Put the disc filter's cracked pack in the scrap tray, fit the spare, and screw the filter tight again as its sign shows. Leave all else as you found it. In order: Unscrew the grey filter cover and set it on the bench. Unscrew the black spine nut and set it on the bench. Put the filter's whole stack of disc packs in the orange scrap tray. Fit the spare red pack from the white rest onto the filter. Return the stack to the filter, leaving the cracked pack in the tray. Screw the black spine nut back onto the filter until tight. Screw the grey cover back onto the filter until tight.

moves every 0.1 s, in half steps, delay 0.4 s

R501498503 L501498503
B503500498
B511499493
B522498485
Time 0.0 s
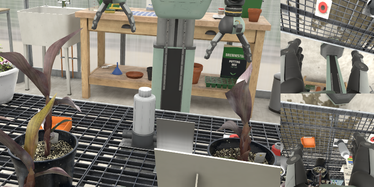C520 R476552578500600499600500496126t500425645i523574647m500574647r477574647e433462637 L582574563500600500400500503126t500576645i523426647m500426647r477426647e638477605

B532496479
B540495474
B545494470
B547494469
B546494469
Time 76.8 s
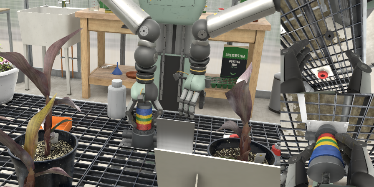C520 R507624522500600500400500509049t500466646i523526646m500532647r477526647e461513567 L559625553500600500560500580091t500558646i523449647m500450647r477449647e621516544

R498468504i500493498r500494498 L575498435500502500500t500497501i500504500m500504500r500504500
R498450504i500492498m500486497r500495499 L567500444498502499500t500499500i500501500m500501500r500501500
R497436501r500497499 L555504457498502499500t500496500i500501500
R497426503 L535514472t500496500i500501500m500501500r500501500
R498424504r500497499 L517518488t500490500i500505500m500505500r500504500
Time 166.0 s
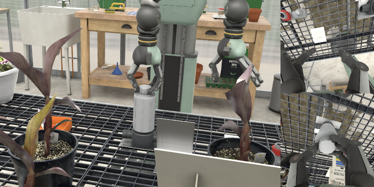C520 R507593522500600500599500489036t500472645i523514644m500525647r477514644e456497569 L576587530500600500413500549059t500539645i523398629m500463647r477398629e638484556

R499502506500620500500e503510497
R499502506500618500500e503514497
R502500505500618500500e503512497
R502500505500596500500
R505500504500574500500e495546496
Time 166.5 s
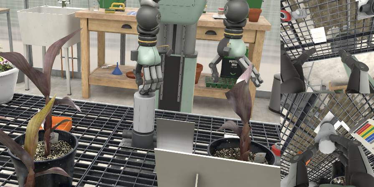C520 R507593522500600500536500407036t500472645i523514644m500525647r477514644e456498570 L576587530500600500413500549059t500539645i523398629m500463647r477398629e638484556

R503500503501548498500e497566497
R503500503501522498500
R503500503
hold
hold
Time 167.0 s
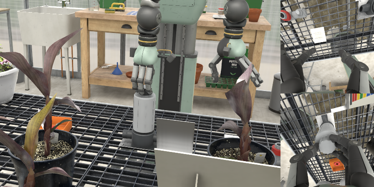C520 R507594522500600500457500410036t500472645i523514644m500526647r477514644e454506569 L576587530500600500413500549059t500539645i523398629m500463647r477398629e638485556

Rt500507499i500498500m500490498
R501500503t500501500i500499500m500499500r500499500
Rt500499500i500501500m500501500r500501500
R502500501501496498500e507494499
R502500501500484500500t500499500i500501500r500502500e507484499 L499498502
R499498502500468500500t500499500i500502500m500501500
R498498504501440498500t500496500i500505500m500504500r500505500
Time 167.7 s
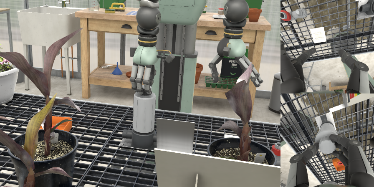C520 R507594522500600500456500410039t500471645i523514645m500527647r477514645e454507569 L576587530500600500413500549059t500539645i523398629m500463647r477398629e638485556

R498498504501416498500t500491499i500514501m500507499r500515501e504480500
R497498503500398500500t500491500i500516502r500521501
R497498503500386500500t500495500r500514501
R498500504500386500500t500499500i500507501m500501500r500506501
R499498502501382498500t500502500e513472501
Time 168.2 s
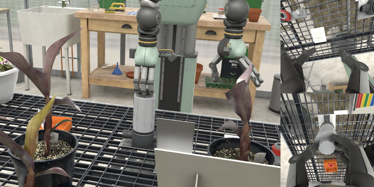C520 R507594522500600500497500400047t500466645i523520645m500531647r477521645e455503569 L576587530500600500413500549059t500539645i523398629m500463647r477398629e638484556

R497498503501384498500i500502500
R497498503501382498500t500502500r500499500
R498498504500384500500e519470502
R499498502498380499500
R499496502501382498500e520466505
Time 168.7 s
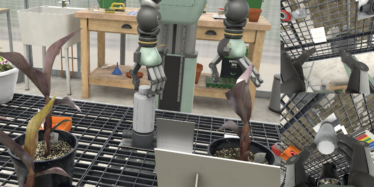C520 R507594522500600500588500452054t500463645i523533646m500534647r477535647e457495570 L576587530500600500413500549059t500539645i523398629m500463647r477398629e638484556

R498498504501382498500
R498498504501382498500
R497498503501384498500e524472504
R497498503498384499500
R498498504498382499500
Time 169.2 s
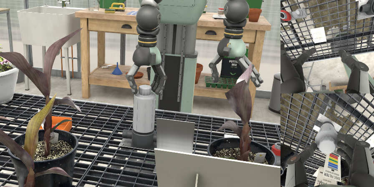C520 R507594522500600500582500557053t500464645i523534646m500534647r477534647e461486571 L576587530500600500413500549059t500539645i523398629m500463647r477398629e638485556

R499498502501384498500e532472506
R499498502501388498500e529480504
R498498504501388498500e514492502
R497498503501390498500e501504498
R497498501499390497500e499506497
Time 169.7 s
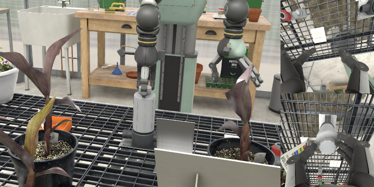C520 R507594522500600501477499597053t500464645i523534646m500534647r477534647e468478573 L576587530500600500413500549059t500539645i523398629m500463647r477398629e638484556

R499500502499388497500e503502499
R498498504498390499500e505502498
R500498504500390500500e501504498
R498498504500388500500e499508497
R499498502501388498500
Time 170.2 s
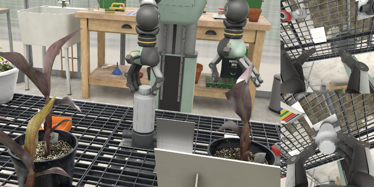C520 R507594522500600501408500538053t500464645i523534646m500534647r477534647e470476573 L576587530500600500413500549059t500539645i523398629m500463647r477398629e638485556

R497498501501386498500
R499498502499384497500
R498498504499392497500
R498498504500406500500
R498498504500436500500
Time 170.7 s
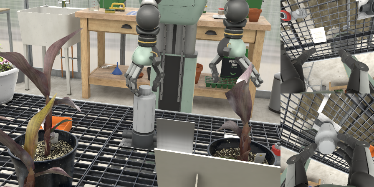C520 R507594522500600501421500438053t500464645i523534646m500534647r477534647e472474574 L576587530500600500413500549059t500539645i523398629m500463647r477398629e638485556

R498496504500474500500
hold
hold
hold
Rt500503500i500497500m500496500r500497500
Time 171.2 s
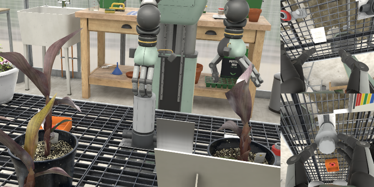C520 R507594522500600500480500402053t500464645i523534646m500534647r477534647e478471575 L576587530500600500413500549059t500539645i523398629m500463647r477398629e638485556

Rt500507500i500493500m500493500r500493500
Rt500510500i500490500m500490500r500490500
R498500504500502500500t500512500i500489500m500489500r500489500
Rt500503500i500499500m500498500r500499500
R498498504498504499500t500506498i500499499m500496498r500499499
R500500504498516499500t500511496i500498498m500493497r500498498
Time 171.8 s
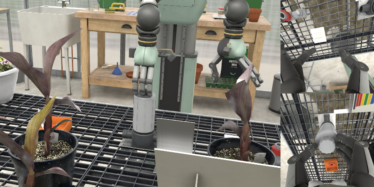C520 R507594522500600500479500402042t500469645i523528647m500528647r477528647e478471575 L576587530500600500413500549059t500539645i523398629m500463647r477398629e638485556

R500500504500532500500t500513495i500495498m500491497r500495498
R499498502500558500500t500514496i500494499m500488498r500494499e474524489
R500498500500584500500t500512497e455540484
R501500498500604500500t500512497m500486497e445556482
R500500500500614500500t500513497i500498500r500498500e445568480
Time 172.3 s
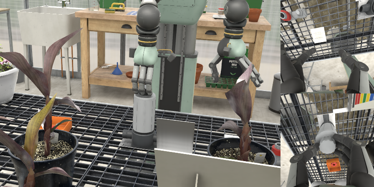C520 R507594522500600500462500408037t500474644i523521645m500528646r477521645e476471575 L576587530500600500413500549059t500539645i523398629m500463647r477398629e638485556

R500500500499616502500t500513496i500498500m500485497
R500500500499618502500i500497500r500498500
R500500500499620502500
R498500499500616500500
R498500499498618499500t500513496m500483496
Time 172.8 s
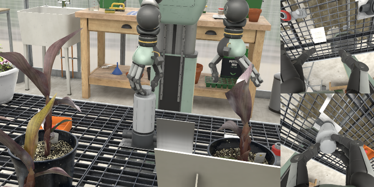C520 R508594522500600500404500472036t500474644i523518645m500528647r477518645e463484571 L576587530500600500413500549059t500539645i523398629m500463647r477398629e638484556

R497500501498618499500e492532494
R497500501500616500500
R497500501500618500500
R499500502499616502500e495530496
R498500504499618502500e501510498
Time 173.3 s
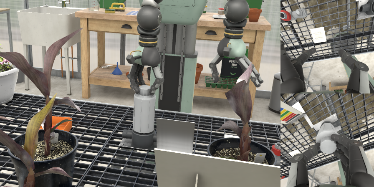C520 R507594522500600500432500573036t500475644i523518645m500528647r477517645e458493570 L576587530500600500413500549059t500539645i523398629m500463647r477398629e638485556

R498500504500620500500e503502499
R498500504500616500500e503502499
R498500504500616500500e501510498
R500500504499616502500e503504499
R500500504499618502500e503504499
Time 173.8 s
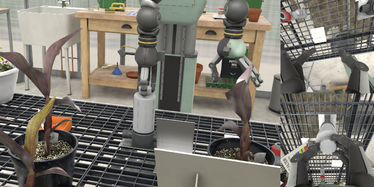C520 R507594521500600500536500593036t500475644i523518645m500528647r477517645e457497569 L576587530500600500413500549059t500539645i523398629m500463647r477398629e638485556

R500500504499618502500e503502499
R500500504497620501500e498508499
R500500504497616501500e503502499
R503500503500616500500e505504498
R503500503500618500500e508504497
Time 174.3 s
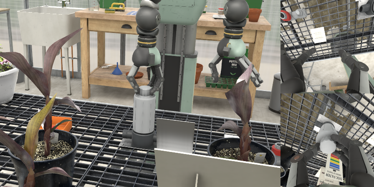C520 R507594522500600501599500510036t500474644i523517645m500528647r477517645e456498569 L576587530500600500413500549059t500539645i523398629m500463647r477398629e638485556

R503500503500616500500e505502498
R503500503500618500500e505504498
R503500503499618502500
R504500502499614502500e503516497
R504500502500594500500
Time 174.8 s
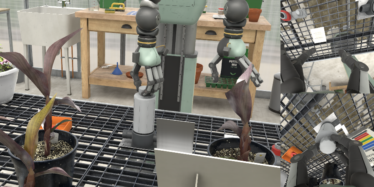C520 R507594522500600500554500416036t500474645i523517645m500527647r477517645e455498570 L576587530500600500413500549059t500539645i523398629m500463647r477398629e638484556

R504500502500572500500
R503500499500550500500e495558496
R503500499500526500500e496560494
hold
hold
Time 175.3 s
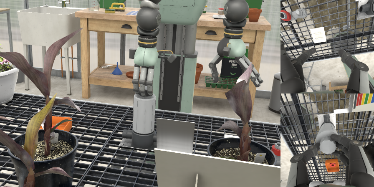C520 R507594522500600500466500406036t500474644i523517645m500528647r477517645e455502569 L576587530500600500413500549059t500539645i523398629m500463647r477398629e638485556

hold
R501500498t500510498m500489498
Rt500503500i500499500m500497500
Rt500499500i500501500m500501500r500501500e507490499
R501500498501494498500
R501500498501482498500t500500499i500502500m500501500r500502500e507484499
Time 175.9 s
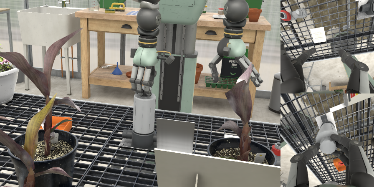C520 R507594522500600500455500411036t500474645i523517645m500527647r477517645e454509569 L576587530500600500413500549059t500539645i523398629m500463647r477398629e638484556

R498500499498466499500t500500499i500502500m500501500r500502500
R497498501498440499500t500498500i500504500m500504500r500504500
R497498503500414500500t500494500i500510501m500507500r500512501
R497498501500396500500t500491500i500513501r500514501e509474500
R499498502501386498500t500492500i500511501m500503499r500511501
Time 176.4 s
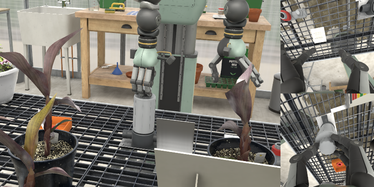C520 R507595521500600501467501406041t500470645i523518645m500529647r477518645e455506569 L576587530500600500413500549059t500539645i523398629m500463647r477398629e638484556

R498498504501386498500t500497500i500507500m500500499
R498498504499382497500t500501500i500504500e510468502
R497498503499382497500
R497498503500382500500
R498498504500384500500r500501500
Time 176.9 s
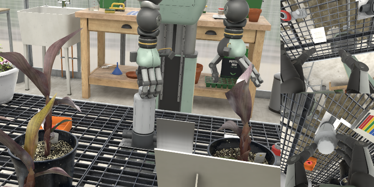C520 R507595521500600501557501418055t500462645i523532646m500535647r477532646e456500569 L576587530500600500413500549059t500539645i523398629m500463647r477398629e638484556

R498498504501384498500e519470502
R499498502501382498500
R498498504499382497500
R498498504499382497500
R497498503498384499500e526468505
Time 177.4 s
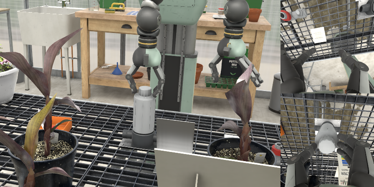C520 R507595521500600501599500514053t500464645i523534646m500534646r477533646e460491570 L576587530500600500413500549059t500539645i523398629m500463647r477398629e638485556

R497498501500382500500
R499498502501384498500
R499498502501386498500
R498498504499388497500
R498496504499388497500e514488502
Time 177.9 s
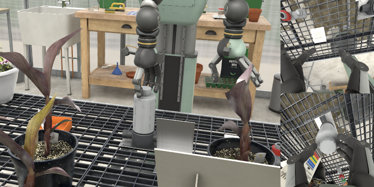C520 R507595521500600500531500595053t500464645i523534646m500534646r477534646e465482572 L576587530500600500413500549059t500539645i523398629m500463647r477398629e638485556

R497498503500390500500e505502498
R497498501498388499500e502506496
R499500502499390497500e501506498
R498498504501388498500e503502499
R498498504501386498500e503504497
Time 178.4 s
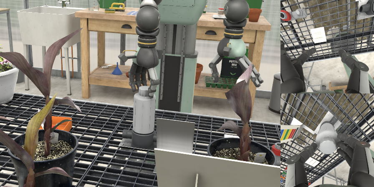C520 R507595521500600501432499573053t500464645i523534646m500534646r477534646e469477573 L576587530500600500413500549059t500539645i523398629m500463647r477398629e638484556

R499498502498388499500e501504498
R498500504498388499500
R498498504501386498500e521490503
R499496502501386498500
R499498502501390498500
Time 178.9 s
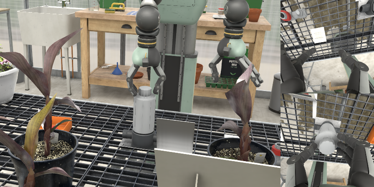C520 R507595521500600500402500478053t500464645i523534646m500534646r477534646e469477573 L576587530500600500413500549059t500539645i523398629m500463647r477398629e638484556

R498496504498404499500
R501496507498436499500
R501498507500472500500
hold
hold
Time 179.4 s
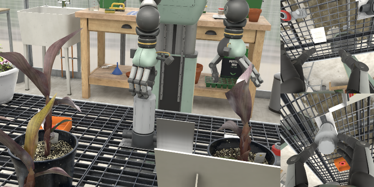C520 R507595521500600500473500404053t500464645i523534646m500534646r477534646e476472575 L576587530500600500413500549059t500539645i523398629m500463647r477398629e638485556

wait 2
Rt500503500i500497500m500497500r500497500
R497498501t500507500i500493500m500493500r500494500
Rt500510500i500490500m500490500r500490500
Rt500512500i500489500m500489500r500489500
R497500503t500504499i500499500m500498500r500499500
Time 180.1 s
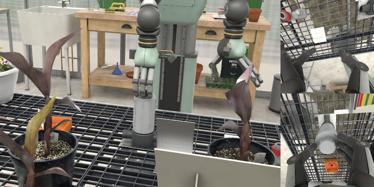C520 R508595522500600500480500402052t500464645i523533646m500534646r477533646e478471575 L576587530500600500413500549059t500539645i523398629m500463647r477398629e638485556

R496500505500504500500t500515495i500495499m500493498r500496499
R498500504500516500500t500526489i500490496m500486495r500491496
R498500504500532500500t500531486i500486495m500482494r500486495
R500498500500558500500t500528488i500490497m500480494r500490497e474522490
R499498497500584500500t500529487i500491498m500474493r500490498e458538486
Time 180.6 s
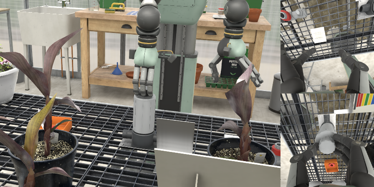C520 R507595522500600501477500403037t500473644i523522646m500528647r477523646e477471575 L576587530500600500413500549059t500539645i523398629m500463647r477398629e638485556

R499498497500604500500t500529487m500474492r500491498e446554482
R499498497499614502500e445566482
R499498497499620502500
R499500497500618500500
R499500497500618500500
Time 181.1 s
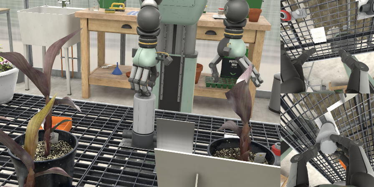C520 R508595522500600501426500432035t500476644i523515644m500529646r477516644e468478572 L576587530500600500413500549059t500539645i523398629m500463647r477398629e638485556

R499498497500618500500
R497500497500620500500
R496500498499620502500e491528496
R496500498499622502500
R498500499499618502500
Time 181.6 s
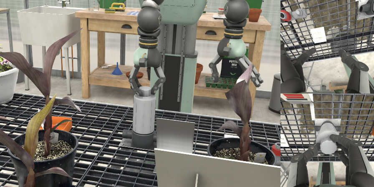C520 R508595522500600501406500535035t500476644i523515644m500529647r477517644e460490570 L576587530500600500413500549059t500539645i523398629m500463647r477398629e638485556

R497500501498618499500
R497500501498618499500e494514499
R497500501499616502500
R499500502499618502500t500528488i500491497m500472492r500490497e503502499
R499500502499618502500e500502500
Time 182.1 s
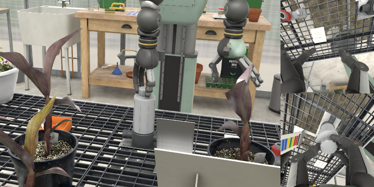C520 R507595521500600501491499600035t500477643i523516644m500529647r477517644e457499569 L576587530500600500413500549059t500539645i523398629m500463647r477398629e638485556

R499500502499616502500e500502500
R499500502499614502500e500502500
R501500503499614502500e503502499
R501500503499614502500e503502499
R501500503499614502500e503500499
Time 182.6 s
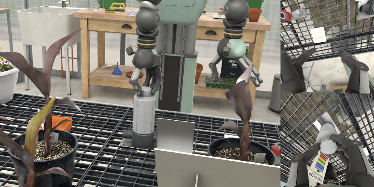C520 R506595521500600501584500554035t500476644i523516645m500529647r477517644e456499569 L576587530500600500413500549059t500539645i523398629m500463647r477398629e638485556

R502500501499612502500e503504499
R502500501499612502500e507498499
R502500501499616502500e505504498
R502500501499616502500e505502498
R502500501500616500500
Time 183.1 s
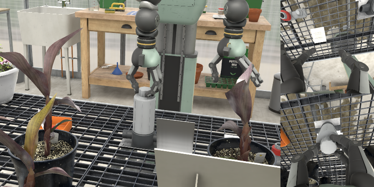C520 R506595522500600501582500443035t500476644i523515644m500528647r477516644e455499569 L576587530500600500413500549059t500539645i523398629m500463647r477398629e638484556

R503500499500618500500e505508498
R503500499500594500500
R501500498499564502500i500496498m500475491e505504498
R498500499499548502500t500528488i500501500r500488496
R498500499500542500500i500504501m500475492r500487495e499538497
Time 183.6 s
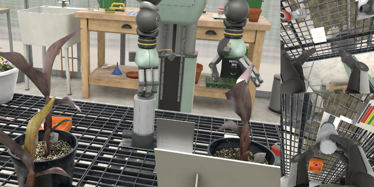C520 R507596522501600501499501400035t500476644i523513644m500528647r477516644e455500569 L576587530500600500413500549059t500539645i523398629m500463647r477398629e638485556

R496500498501534498500e493570497 Le499506497
hold
R496500498500508500500
hold
hold
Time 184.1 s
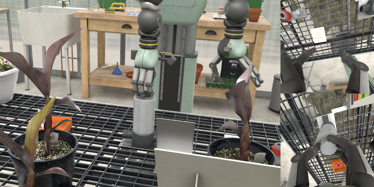C520 R508596522500600501458501409035t500476644i523510643m500528647r477519645e454508569 L576587530500600500413500549059t500539645i523398629m500463647r477398629e638485556

Rt500516494i500501500m500485496r500492497
R498500499t500502500i500501500m500498500r500499500
Rt500499500m500501500r500501500
R497498501
R497486501500498500500t500500499i500502501m500501500r500501500
R497472503500492500500i500503501m500501500r500501500e502468501
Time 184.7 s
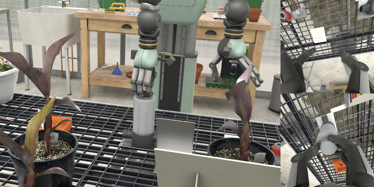C520 R508596522500600501456501410035t500475644i523510642m500528647r477519645e454509569 L576587530500600500413500549059t500539645i523398629m500463647r477398629e638485556

R497452503500488500500t500498499i500506500m500504500r500504500e503440503
R491440505500484500500t500493500i500518502m500507500r500510501e501428507
R474446508500480500500t500489501i500523503m500510500r500514501e487432514
R449460512500478500500t500487501i500521503m500511500r500515501e470434524
R425474517501476498500i500514501r500511500e455436532
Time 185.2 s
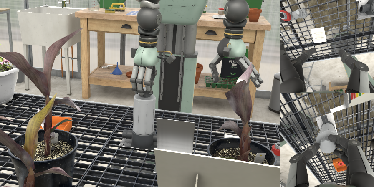C520 R507592522500600501459501409041t500472644i523512643m500530647r477521645e454503569 L576587530500600500413500549059t500539645i523398629m500463647r477398629e638485556

R410482521501472498500i500508501r500507500e442456535
R402488522500470500500m500501500e435478537
R401490521500470500500i500502500m500499500e437486537
R405490521500472500500m500498500e443486538
R406488519500472500500e447488540
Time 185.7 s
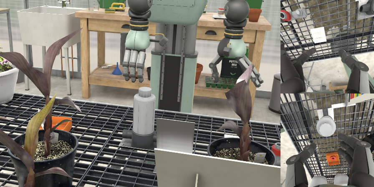C520 R495581524500600500478500402066t500459645i523538646m500543647r477538646e444485577 L576587530500600500413500549059t500539645i523398629m500463647r477398629e638485556

R417490520500474500500e456492535
R429492516500478500500e464492532
R446494513500484500500
R464494508502490501500
R482496505502494501500
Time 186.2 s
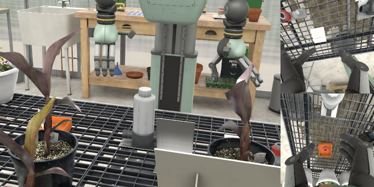C520 R467578529500600500508500400066t500458645i523541646m500542647r477541646e427481588 L576587530500600500413500549059t500539645i523398629m500463647r477398629e638485556

hold
hold
hold
hold
hold
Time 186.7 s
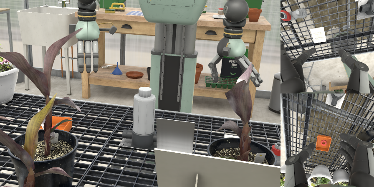C520 R458577531500600501517501402066t500458645i523541646m500542647r477541646e423480592 L576587530500600500413500549059t500539645i523398629m500463647r477398629e638485556

R502498501
hold
hold
R501500503
hold
hold
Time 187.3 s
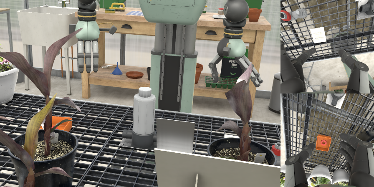C520 R458577531500600501517501401066t500458645i523541646m500542647r477541646e423480592 L576587530500600500413500549059t500539645i523398629m500463647r477398629e638485556

hold
hold
hold
hold
hold
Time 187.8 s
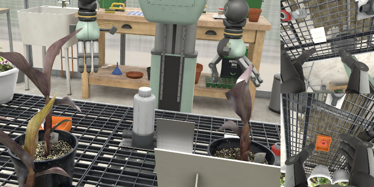C520 R458577531500600501517501401066t500458645i523541646m500542647r477541646e424480592 L576587530500600500413500549059t500539645i523398629m500463647r477398629e638485556

hold
hold
hold
hold
hold
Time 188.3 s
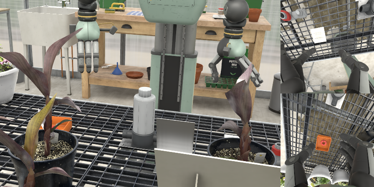C520 R458577531500600501517501401066t500458645i523541646m500542647r477541646e424480592 L576587530500600500413500549059t500539645i523398629m500463647r477398629e638485556

done
